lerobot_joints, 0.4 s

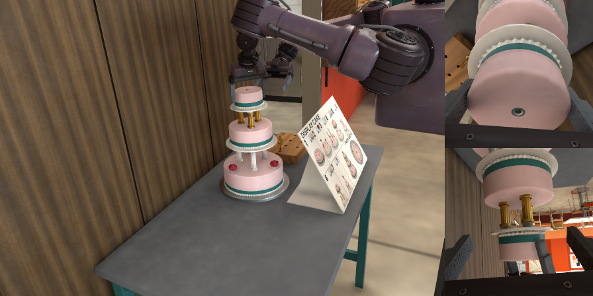R joints 98 45 -111 66 -41 66 43, 605 -167 341, -7 86 -50, -100 -8 0, 110. L joints 112 10 -107 74 -70 17 121, 593 -16 351, 20 -16 -97, 59 81 -1, 100. Torso joints 836. Base. Camera -124 955 696, 61 -68 -40, -77 -63 -10
{"right_j1.pos": 98.0, "right_j2.pos": 44.5, "right_j3.pos": -111.0, "right_j4.pos": 65.6, "right_j5.pos": -41.2, "right_j6.pos": 65.8, "right_j7.pos": 42.7, "right_grip.pos": 100, "left_j1.pos": 111.7, "left_j2.pos": 10.0, "left_j3.pos": -106.7, "left_j4.pos": 74.1, "left_j5.pos": -69.5, "left_j6.pos": 17.1, "left_j7.pos": 121.0, "left_grip.pos": 90, "t1.pos": 835.7, "forward.pos": 0.0, "left.pos": 0.0, "turn_left.pos": 0.0}

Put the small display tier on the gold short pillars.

{"right_j1.pos": 98.0, "right_j2.pos": 44.5, "right_j3.pos": -111.0, "right_j4.pos": 65.6, "right_j5.pos": -41.2, "right_j6.pos": 65.9, "right_j7.pos": 42.7, "right_grip.pos": 100, "left_j1.pos": 111.6, "left_j2.pos": 10.0, "left_j3.pos": -106.8, "left_j4.pos": 74.0, "left_j5.pos": -69.5, "left_j6.pos": 17.0, "left_j7.pos": 120.9, "left_grip.pos": 100, "t1.pos": 835.6, "forward.pos": 0.0, "left.pos": -0.2, "turn_left.pos": 0.0}
